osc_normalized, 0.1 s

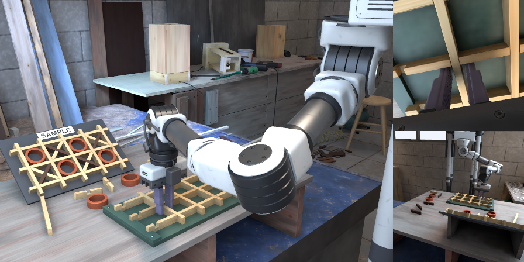R 610 153 27, 1 0 -100, -26 -96 0, 19. Base. Camera 91 888 515, 48 -82 -31, -86 -51 1

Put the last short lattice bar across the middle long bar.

[0.000, 0.000, 0.063, 0.000, 0.000, 0.000, 0.65, 0.000, 0.000, 0.000]
